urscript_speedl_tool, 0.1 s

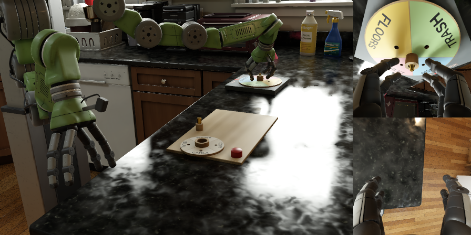R -207 366 695, 18 93 -33, -37 -24 -90, 126, tips 18 -74 147, 18 74 147, -18 74 147, -18 -74 147. L 336 429 1632, -7 89 46, -99 1 -16, 54, tips 18 35 146, 18 -35 146, -18 -32 146, -18 32 146. Base. Camera 483, -2 35 94, 100 5 0

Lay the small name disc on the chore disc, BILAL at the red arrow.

speedl(in_tool([0.000, 0.000, 0.000, 0.00, 0.00, 0.00]), a=5) # right
rq_move(0) # right
set_thumb([0.000, 0.000, 0.000]) # right
set_index([0.000, 0.000, 0.000]) # right
set_middle([0.000, 0.000, 0.000]) # right
set_ring([0.000, 0.000, 0.000]) # right
speedl(in_tool([-0.023, -0.001, -0.044, 0.00, 0.00, 0.00]), a=5) # left
rq_move(145) # left
set_thumb([0.000, 0.000, 0.000]) # left
set_index([0.000, 0.000, 0.000]) # left
set_middle([0.000, 0.000, 0.000]) # left
set_ring([0.000, 0.000, 0.000]) # left
set_base([0.000, 0.000, 0.00])
